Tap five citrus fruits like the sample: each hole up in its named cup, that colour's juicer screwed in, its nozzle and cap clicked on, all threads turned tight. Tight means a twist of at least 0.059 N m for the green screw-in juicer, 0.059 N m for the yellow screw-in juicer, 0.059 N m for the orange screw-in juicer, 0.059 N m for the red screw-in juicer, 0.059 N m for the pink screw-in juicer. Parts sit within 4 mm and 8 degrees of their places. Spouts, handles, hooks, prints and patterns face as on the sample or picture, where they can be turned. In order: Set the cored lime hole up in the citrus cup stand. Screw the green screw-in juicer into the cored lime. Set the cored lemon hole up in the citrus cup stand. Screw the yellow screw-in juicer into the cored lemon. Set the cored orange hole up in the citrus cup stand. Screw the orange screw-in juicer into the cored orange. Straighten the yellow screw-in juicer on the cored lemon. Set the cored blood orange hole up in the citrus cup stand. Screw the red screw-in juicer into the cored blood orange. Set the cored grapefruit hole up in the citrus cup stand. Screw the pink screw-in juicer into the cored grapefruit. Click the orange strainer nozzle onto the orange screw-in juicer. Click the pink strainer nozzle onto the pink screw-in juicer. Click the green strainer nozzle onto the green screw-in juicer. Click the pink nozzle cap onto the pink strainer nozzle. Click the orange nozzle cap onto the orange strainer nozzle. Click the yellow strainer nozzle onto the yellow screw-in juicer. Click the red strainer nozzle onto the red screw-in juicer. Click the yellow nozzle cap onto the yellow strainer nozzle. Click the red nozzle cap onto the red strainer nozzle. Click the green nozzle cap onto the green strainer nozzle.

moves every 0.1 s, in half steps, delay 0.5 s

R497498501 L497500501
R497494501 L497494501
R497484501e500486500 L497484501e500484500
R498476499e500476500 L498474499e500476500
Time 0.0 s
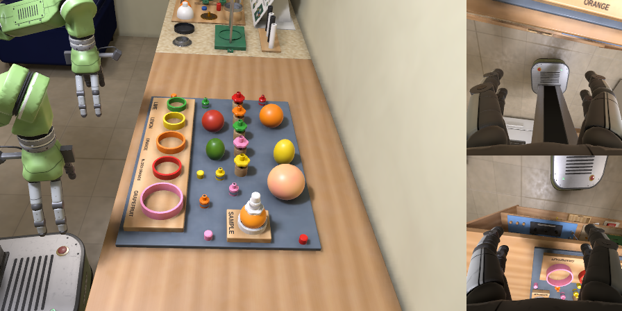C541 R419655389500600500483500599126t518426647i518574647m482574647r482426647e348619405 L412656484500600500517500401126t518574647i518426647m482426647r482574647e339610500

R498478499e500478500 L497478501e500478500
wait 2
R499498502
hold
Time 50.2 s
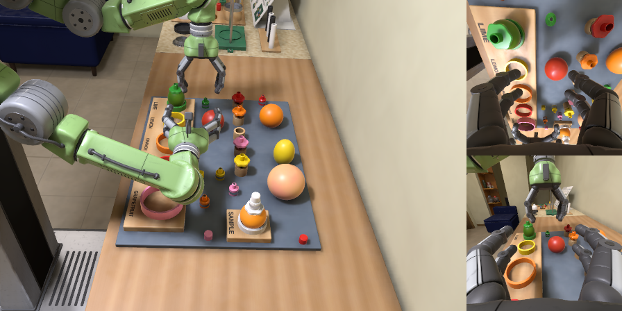C541 R483649457503505600600500497100t519442647i518558647m482558647r482442647e412613404 L486651497502599486600499503076t519546646i518454646m482454646r482545646e411607507

R517480459502498501500 L574516441488434485500
R506490480 L572518442489434483500
L571516443492434483500
Re503498499 L569516445493436481500e540500454
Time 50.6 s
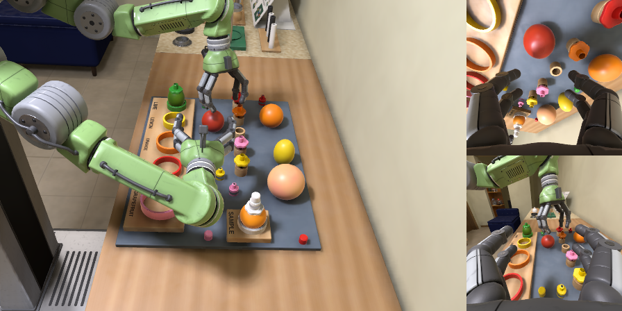C541 R492640435500502600600500500100t519442647i518558647m482558647r482442647e424608396 L504656483517596478582498557076t519546646i518454646m482454646r482545646e418607505

L567514446495438482500
L554512454495450485500
L538504468498466489500
L519504486498482492500
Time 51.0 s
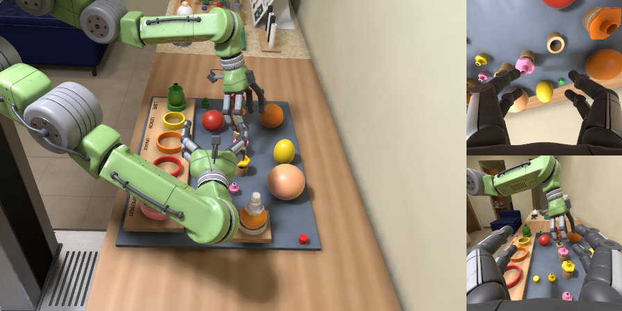C541 R496637425499500600600500501100t519442647i518558647m482558647r482442647e432604390 L521660471534593483547499588076t519546646i518454646m482454646r482545646e424606499

L507500497
hold
L496496502
hold
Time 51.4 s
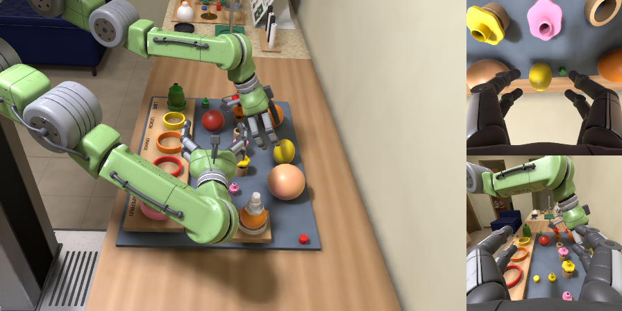C541 R496637425499500600600501501100t519442647i518558647m482558647r482442647e432604390 L535663460547588497507499600076t519546646i518454646m482454646r482545646e433604489

hold
hold
hold
R497498505 L497500505
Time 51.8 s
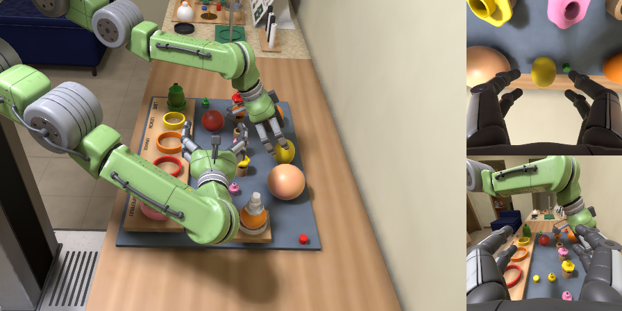C541 R496637425499500600600501501100t519442647i518558647m482558647r482442647e432604390 L538663458550587501499500600076t519546646i518454646m482454646r482545646e434603487

hold
hold
hold
R496498502
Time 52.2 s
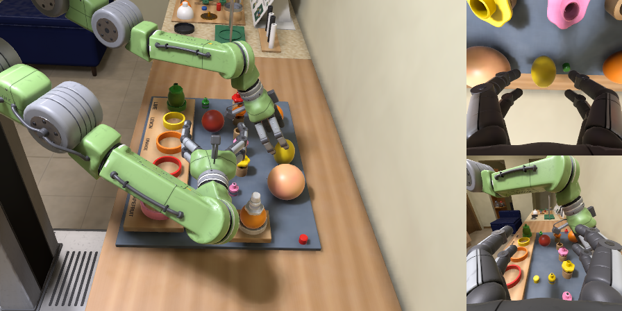C541 R496637425499500600600501501100t519442647i518558647m482558647r482442647e432604390 L538663458550586501499500600076t519546646i518454646m482454646r482545646e434603487

hold
L502506501t500494500i500505500m500506500r500494500
L510522499
L517536499t500494500i500505500
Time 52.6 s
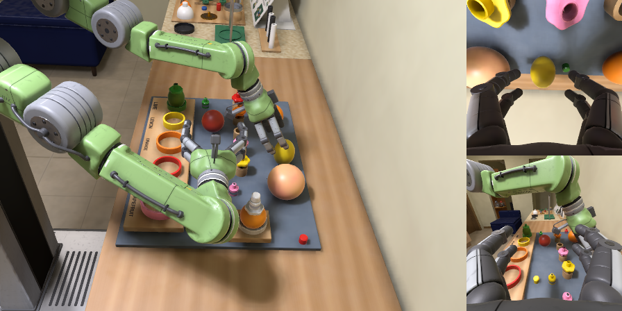C541 R496637426499500600600500501100t519442647i518558647m482558647r482442647e432604390 L537663459550586501499500600076t519546646i518454646m482454646r482545646e434604487

L522538500t500495500i500505500m500505500r500495500
L519536500499500502500t500495500i500505500m500505500r500495500
L515530503t500495500i500505500m500505500r500495500
L509520504500500500500t500496500i500505500m500505500r500495500
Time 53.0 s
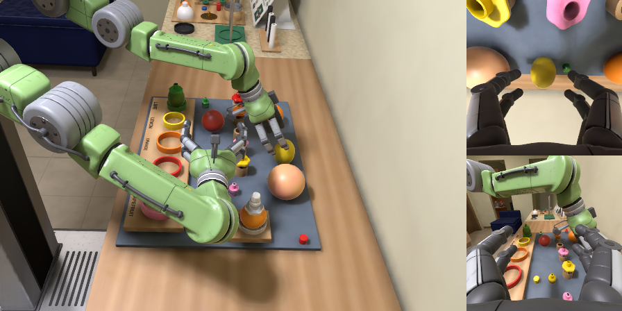C541 R496637425499500600600500501100t519442647i518558647m482558647r482442647e431604390 L538665458550586501499500600071t519543646i518456646m482456646r482543646e434603487

Lt500496500i500505500m500505500r500495500
Lt500496500i500505500m500505500r500496500
Lt500496500i500505500m500505500r500496500
Lt500496500i500505500m500504500r500496500
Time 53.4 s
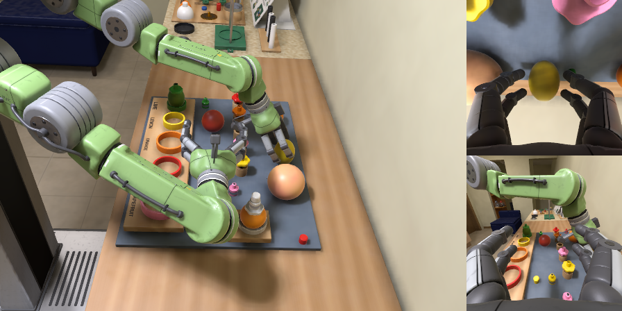C541 R496637426499500600600501501100t519442647i518558647m482558647r482442647e431604390 L542672458550587501499500600060t519537646i518461646m482461646r482538646e440601485

Lt500496500i500505500m500504500r500496500
L499498502t500501500i500500501m500499500r500496500
Lt500497499i500505499m500505499r500496499
Lt500492498i500513497m500513497r500488497
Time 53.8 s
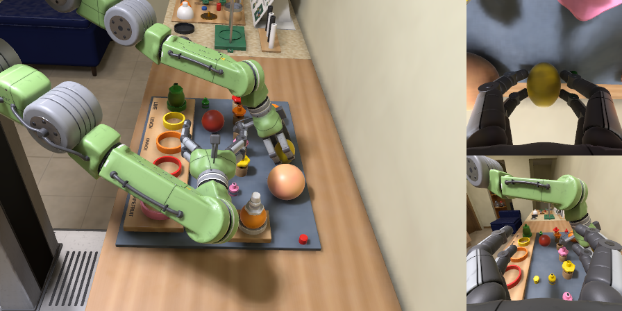C541 R496637426499500600600500501100t519442647i518558647m482558647r482442647e431604390 L544675458549587501499500600048t519532646i518467646m482468646r482532646e443600485

Lt500486497i500521494m500521495r500481495
Lt500487497r500480494
hold
hold
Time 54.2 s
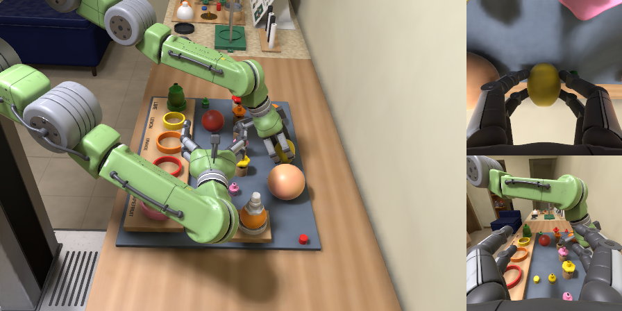C541 R496637426499500600600501501100t519442647i518558647m482558647r482442647e431604390 L544675458550587501499500600045t519530646i518469647m482469646r482529646e443600485

L496498502
hold
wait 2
R497498519 L493478503497500501500
R498498539e486528522 L489458502493500500500e497496505
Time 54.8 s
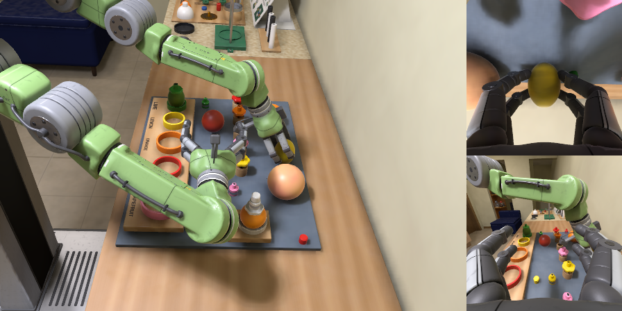C541 R496637426499500600600500501100t519442647i518558647m482558647r482442647e431604390 L544675458550587501499500600039t519527646i518472646m482472646r482527646e443600485

R496498557501500498500 L477442506478498497500e464518529
R496498564 L457444510463500498500e443540546
R495498554e491514525 L445452512455500499500
R495498540 L443458510450500500500
R498498521 L441466509447500501500
L445466507448502499500
